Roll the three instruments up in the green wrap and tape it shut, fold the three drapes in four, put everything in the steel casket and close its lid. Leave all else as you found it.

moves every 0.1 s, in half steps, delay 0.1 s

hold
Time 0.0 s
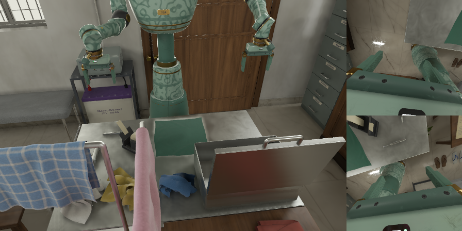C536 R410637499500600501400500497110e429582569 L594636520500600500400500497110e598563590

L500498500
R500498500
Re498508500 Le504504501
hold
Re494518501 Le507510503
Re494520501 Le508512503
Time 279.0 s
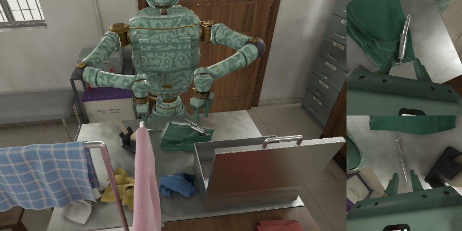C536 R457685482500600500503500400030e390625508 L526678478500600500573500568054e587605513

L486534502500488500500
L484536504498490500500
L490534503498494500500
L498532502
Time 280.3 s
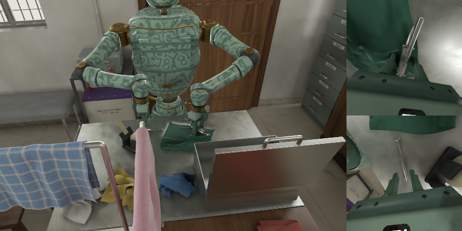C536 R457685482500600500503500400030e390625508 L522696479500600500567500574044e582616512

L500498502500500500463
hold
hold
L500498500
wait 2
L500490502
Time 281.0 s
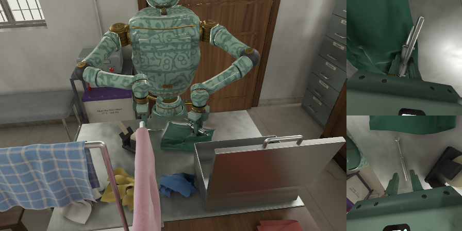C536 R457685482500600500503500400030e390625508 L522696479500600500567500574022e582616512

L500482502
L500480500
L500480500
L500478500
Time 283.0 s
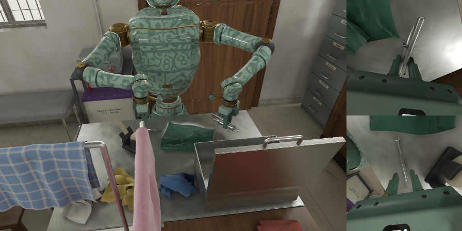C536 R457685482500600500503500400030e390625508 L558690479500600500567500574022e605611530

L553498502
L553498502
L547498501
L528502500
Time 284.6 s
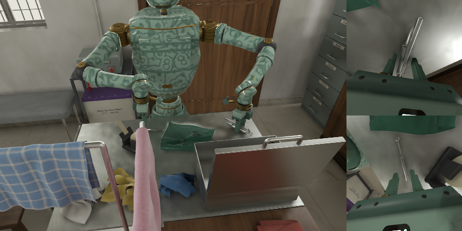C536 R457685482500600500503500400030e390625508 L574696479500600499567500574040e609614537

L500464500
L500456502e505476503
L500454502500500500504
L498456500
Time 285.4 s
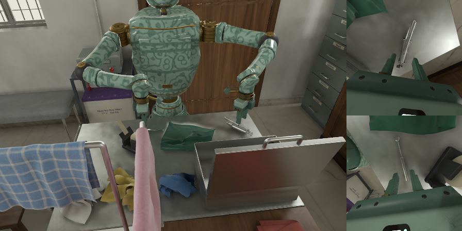C536 R457685482500600500503500400030e390625508 L574681479500600499567500574044e611607539

hold
hold
hold
R510496503500508500500 L488496502500486500500
R523492503500516500504 L476494501500472500500
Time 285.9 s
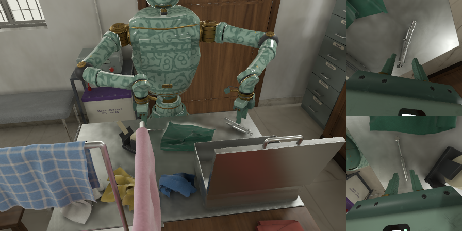C536 R457685482500600500503500400030e390625508 L574681479500600500567500574044e611607539

R527490504500518500500 L470494500500466500500
R527490504500518498500 L470494500500466500500
R525490504500518498500 L470494502500466500500
R525490504500518500504 L472494502500466500503
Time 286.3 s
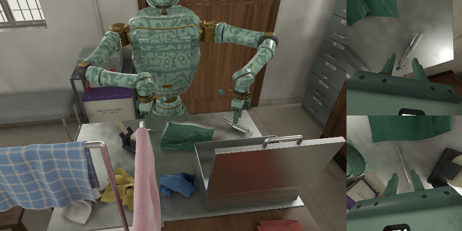C536 R463684483500600500490500400034e394624506 L568680479500600500548500587044e609606536

R527490504500518500500 L472494500500466502500
R527490504500518500500 L472494500500466502500
R525490502498520500500 L472492502500468500500
R525488504498518500504 L470492502500468500500
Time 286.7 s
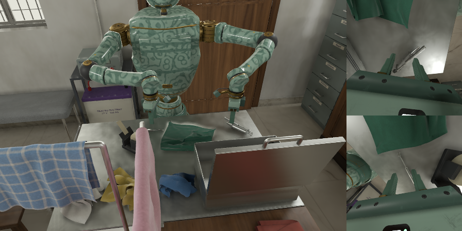C536 R468682483500600500478500402038e399621503 L562679479500600500527500596047e607605533

R525490504500518500500 L472494502500466500500e485486482
R527490504500518500500 L472494500500466500500
R527490504500518498500 L472494500500466500500
R525490504500518498504 L470494502500466500500
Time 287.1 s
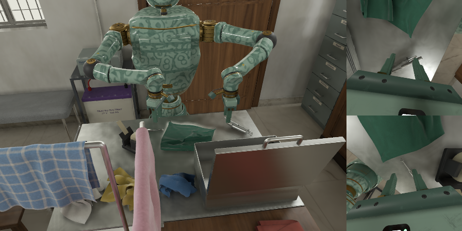C536 R474680484500600500463500407042e404619501 L555678479500600500499500600047e604603529

R525490504500518500500 L470492502500468500500
R527490504500518500500 L472494502500468502503
R527490504500518500500 L472494502500466502500
R525490504500518500504 L472494500500466500500
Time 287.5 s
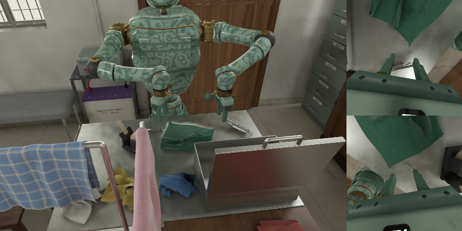C536 R480678485500600500450500413046e409617500 L549677480500600500473500596050e601601526

R525490504500518498500 L472494500500468500500
R523490503500518498500 L474494502500470500500
R515494504 L484496502500480500500
L494498501
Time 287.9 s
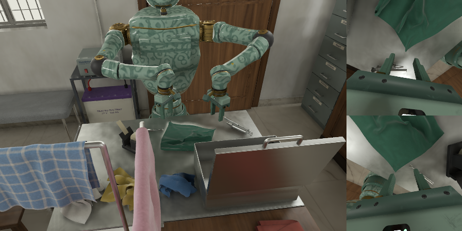C536 R485676485500600500439500421050e414614499 L543676479500600500450500587050e598599522

R500498500500500500500 L498498500
R500498500
hold
hold
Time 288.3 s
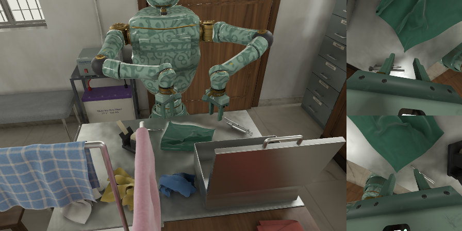C536 R486675486500600500438500422050e415614499 L542676479500600500448500585050e597599522

R504516512500512500492 L498516502500504500492
R509532521500526500484e508522501 L494532503500508500485
R512538525500530500500 L492538503500510500500
R510538525500530500493 L494536503498510500492
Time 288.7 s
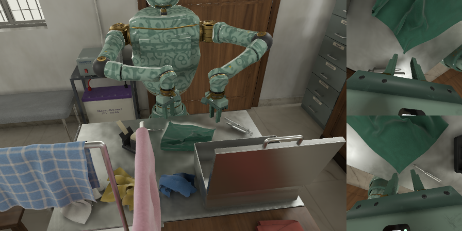C536 R487680488500600500428500430034e416616499 L541680480500600501451500587035e597601521

R510538525500530500500 L494536503498510500500
R510536525500528500500 L494536503500508500500
R506530515500518500500 L496532503500504500500
R501528506 L498528502
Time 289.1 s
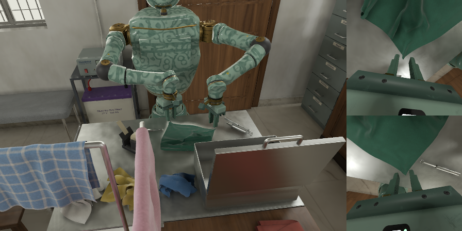C536 R489688493500600500415500447027e418620499 L540688480500600500457500590027e595606520

R498524500 L498524502e493508495
R500524500 L500524500
R500524500 L500524500
R500522500 L500524500
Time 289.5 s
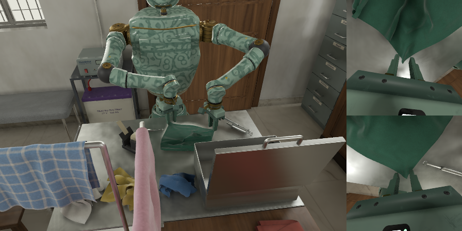C536 R489694493500600500415500448027e419624500 L540694480500600500457500590027e594609519

R500512500 L500514502
R498504502
hold
L500498500
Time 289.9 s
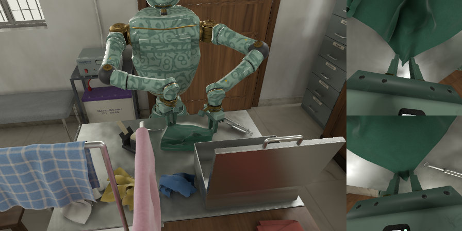C536 R489697493500600500415500448027e419626500 L540697480500600500457500590027e594611519

hold
R500500500 L500500500
R500502500 L500502500
R500504502 L498504502
R500504502 L498506502
R500506500
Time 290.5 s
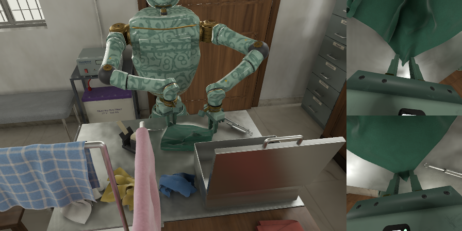C536 R489697493500600500415500448027e419626501 L540697480500600500457500590027e594611519

L500504502
R500504500
R500504500500500500490 L502504500500500500490
hold
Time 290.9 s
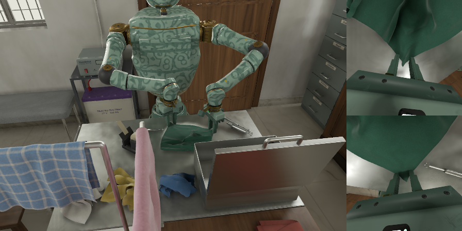C536 R489697493500600500415500448027e419626501 L540697480500600500457500590027e594611519

hold
hold
R498504500500500500492 L502504502500500498493
hold
L502506502500500500497
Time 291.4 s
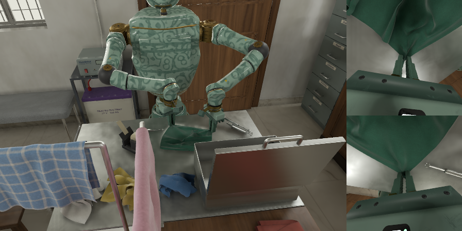C536 R489697493500600500415500448009e419627501 L540697480499600500457500590010e594611519

hold
R498504500500500502495 L502504502502500500495
R498504500500500502495 L502504502502500498500
hold
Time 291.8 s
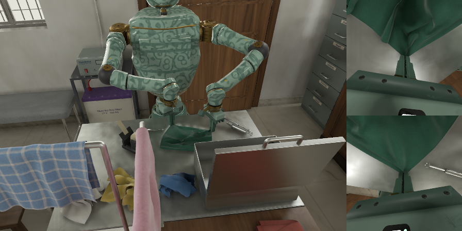C536 R489697493501600500415500448002e419627501 L540697480499600500457500590002e594611519

hold
L502506500
hold
hold
L502504502
hold
R498506500
hold
R498504500
L504506499
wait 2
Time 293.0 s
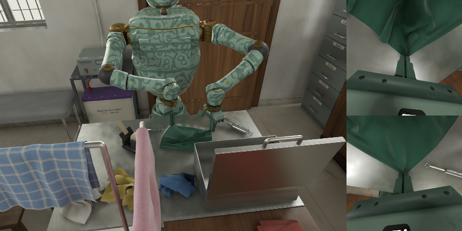C536 R489697493500600500415500448002e419626501 L540697480500600500457500590002e594611519

L502504502
hold
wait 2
R498506500 L504506499
hold
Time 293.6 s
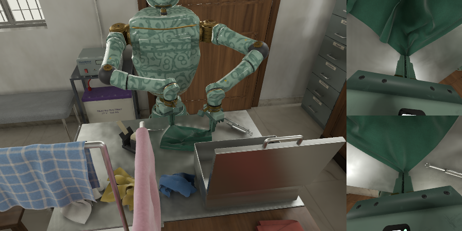C536 R490697493500600500415500448002e419626501 L540697480500600500457500590002e594611519

R498504500
hold
L502504502
hold
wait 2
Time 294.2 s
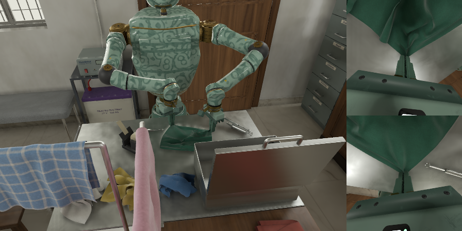C536 R490697493500600500415500448002e419626501 L540697480500600500457500590002e594611519

R498506500 L504506499
hold
R498504500
hold
L504504501
hold
R498506500
L502506500
R498504500
hold
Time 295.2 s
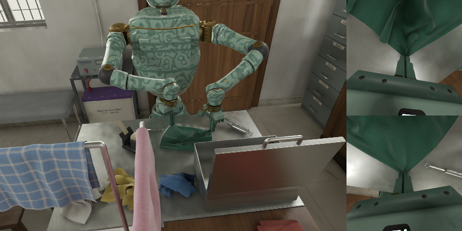C536 R490697493500600500415500448002e419626501 L540697480500600500457500590002e594611519

L504504501
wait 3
R498506500 L502506500
hold
R498504500
hold
L504504501
hold
R498506500
hold
R498504500 L502506500
hold
hold
R497488492500498500500 L506490497500498500500
R498474484500494500500 L507476493500494500500
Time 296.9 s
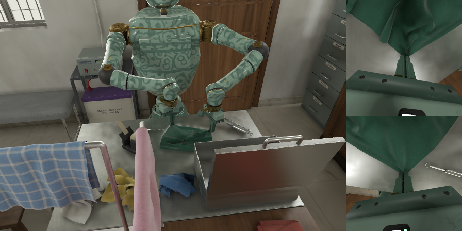C536 R490697493500600500415500448002e419626501 L540697480500600500457500590002e593611519

R497464480500494502500 L505464489500494498500
R497464480500494502500 L505462489500494498500
R497464480500494500500 L505462489500494498500
R497462478500494500500 L504462487498492498500
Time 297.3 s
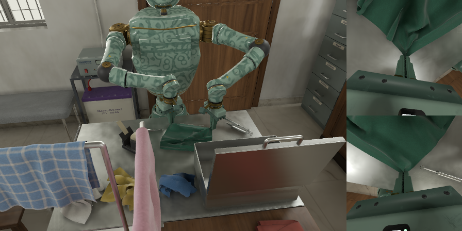C536 R489691490500600500417500445002e419622499 L540692479500600500454500589002e594608519

R497454466494492503500 L505454479494490499500
R499444454488490504500 L506444471490490499500
R500440447486490502500 L505438467488490500500
R500440447486490502500 L503438467486488500500
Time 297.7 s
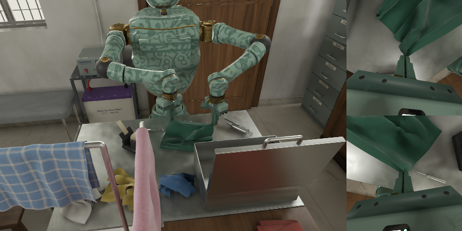C536 R490681482500600496420497439002e419616498 L541681474500600496448503585002e595603520

R500440447486490502500 L503438465486488500500
R500438447486490502500 L505440465486490500500
R500438447486490502500 L505440465486490500500
R500438447486490502500 L503440467486488500500
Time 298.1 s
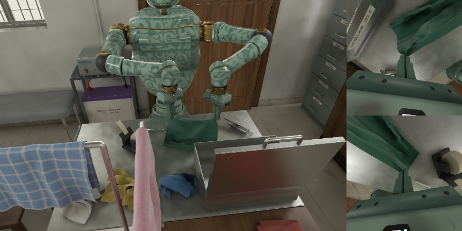C536 R490668470500599486425491434002e420608498 L542668466500599486441511580002e595597520

R500440447484490502500 L503440467486488500500
R501440449484490502500 L503440467486490500500e496472503
R500448456486494502500 L502448469486492500500e496476503
R499456464488496502500 L502460471486496500500e496484501
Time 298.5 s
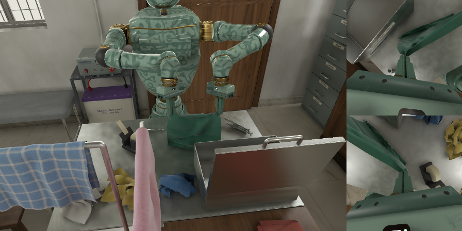C536 R490656460500597477430484431002e422602497 L542656460501597477435518574002e595591521

R500460470486498500500 L502464471488498500500e496486501
R500464470486498500500 L502464471488498500500
R499462468488498502500 L502462471488500500500
R500462470488498502500 L502464473488500500500
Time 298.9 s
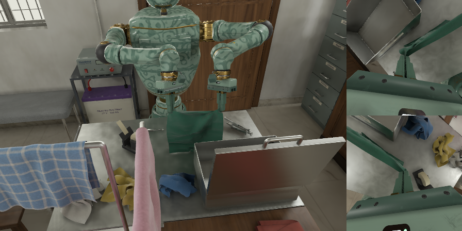C536 R491647453501595468432477430002e423599498 L543647453501595468433525570002e594588521

R500462470486498502500 L502464473488498500500
R500462470486498502500 L502462473488498500500
R500462470488498502500 L502462471488498500500
R500460470488498500500 L502462473488498500500
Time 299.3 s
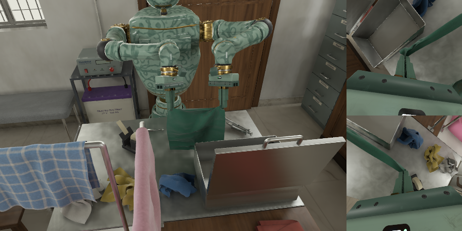C536 R491639445501591459434470432002e425595498 L543638446501591459433531567002e593586521

R500460470488498500500 L504462473488498500500
R500464472488498502500 L502464475488498500500
R499478482 L502478486
R499490494496500501500
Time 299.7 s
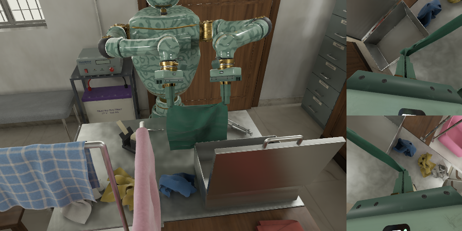C536 R491631439502588453435465433002e427593498 L543631440501588452432536564002e592584520

L500500500
hold
hold
R498500500
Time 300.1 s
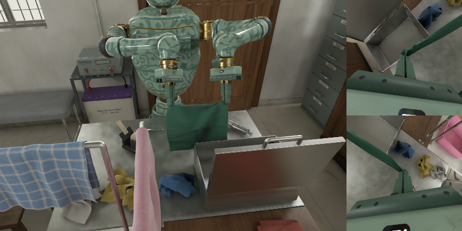C536 R491630438502587450435463434002e427593499 L543630439501587450432537563002e592584520

hold
hold
hold
hold
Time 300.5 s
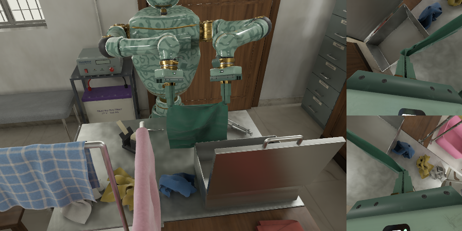C536 R491630438501587450435463434002e427593499 L543630439501587450432537563002e592584520

hold
hold
hold
R498506498 L500506500
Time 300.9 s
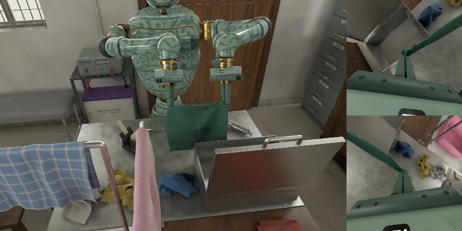C536 R491630438501587450435463434002e427593499 L543630439501587450432537563002e592584520

R497516496 L499516496
R497520496 L501520494
R499520496498500500500 L501520496
R499520496 L502520498
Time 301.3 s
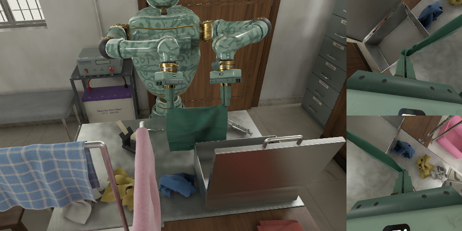C536 R491633437501587450435463434002e427594498 L543633438501587450432537563002e591585520

R498522498 L500522500
R497532507502502502500 L499530508502500500500
R499542518506502501500 L501540518506500499500
R500544526508500501500 L501544524508500499500
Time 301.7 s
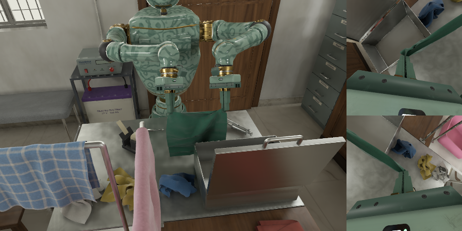C536 R491638437501587450435463434002e427597498 L543638438501587451432537563002e592588519

R498544527508500501500 L500546526508500501500
R496546525508500501500 L500546526508500501500e507510503
R498544525508500501500 L502546528508498499500
R498540531508500501500 L501540532508498499500
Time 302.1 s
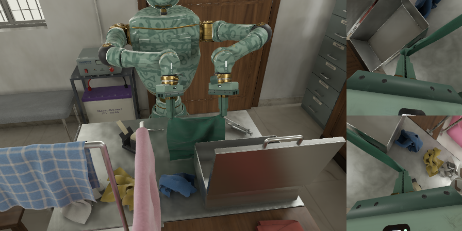C536 R491647441501589455435466432002e425602498 L543647443501589455432533565002e593591519

R497536537510502501500 L501536536510498501500
R498534539510502501500 L501534536510498501500
R497534537510502501500 L501534536510500501500
R497534535510502501500 L500534538510498501500
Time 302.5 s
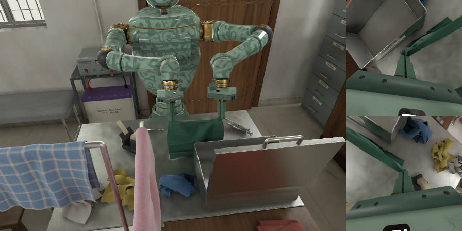C536 R491657449500592462434471430002e424606498 L543657451501592462431528566002e595593520

R497534537510500501500 L500534538510498501500
R498534539510500501500 L501534538510498499500
R498534539510502501500 L501534538510498501500
R497534537510502501500 L501534538510498501500
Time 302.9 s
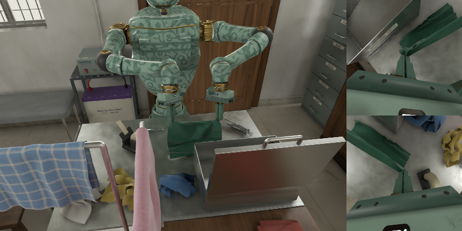C536 R490663456500595468434476429002e422609498 L543663457501595468430524568002e596596521

R497534537510502501500 L501534538512498500500
R497532537510502501500 L500534538512498500500
R497532537510502501500 L500534538510500499500
R497534537510500501500 L501534536510500499500
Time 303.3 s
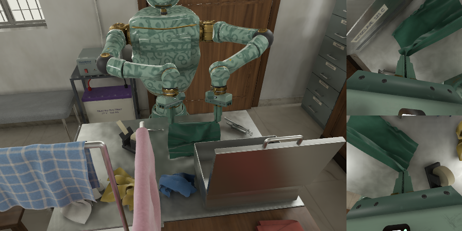C536 R490672465500597475433482428002e421612498 L542672466501597476429517569002e598598522

R497534537510500501500 L501534538510498501500
R498530539510502501500 L500532538510498501500
R498528539510502501500 L501528538510498501500
R497526537510500501500 L501526538510498501500
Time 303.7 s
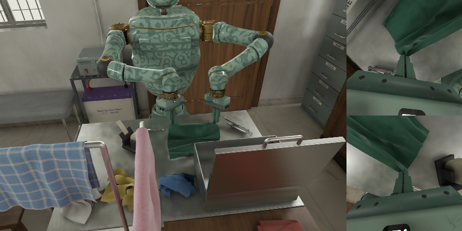C536 R490679473500598483432487428002e420616499 L542679474500599483429512569002e599601523

R498526539510500501500 L500526538510498499500
R498526539510502501500 L500526538510500499500e500506500
R497526537510502501500 L502526540510500501500e502504502
R497526537510500501500 L501526538510498501500
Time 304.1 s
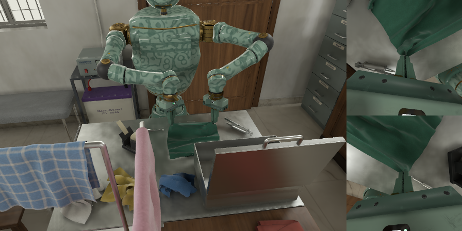C536 R490685481500599490432493427002e419619499 L542685482501600490428507569002e599603523

R497526537508500501500 L501526538510498499500
R497524537508502501500 L500526538510500499500
R497524537510502501500 L500526538508500501500
R499518533 L501518532506498499500
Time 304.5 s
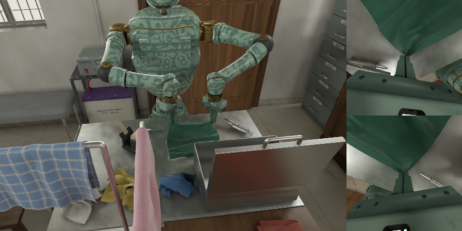C536 R489691489500600497431498428002e419623500 L542690490500600497428502569002e600605524

R498512527 L502512528
R498508525 L500508526500500500500
R499508524 L499508524
R499508524 L499508524
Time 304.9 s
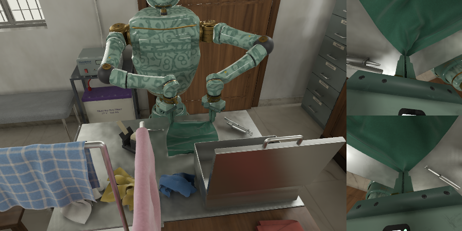C536 R489694495500600499431500428002e419625500 L542694497500600500428500569002e601607525

R499508524 L499508524
R498508525 L499508524
R499508522 L499508522
L500504514
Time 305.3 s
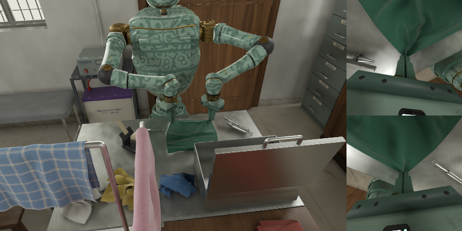C536 R489696499500600499431500428002e419626501 L541695501500600499428500569002e602608526

R499500504
hold
hold
R500500502 L500500500
R503500504500500500511 L498502500500500500511
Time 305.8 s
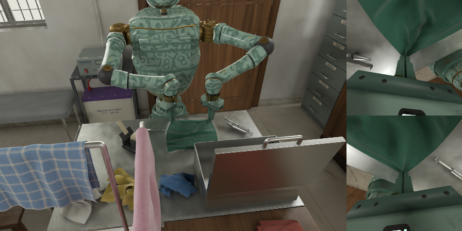C536 R489696501500600499431500428002e419627501 L541696503500600500428500569002e602609527

R503500504
hold
hold
R500498500500500500513 L500498500500500500513
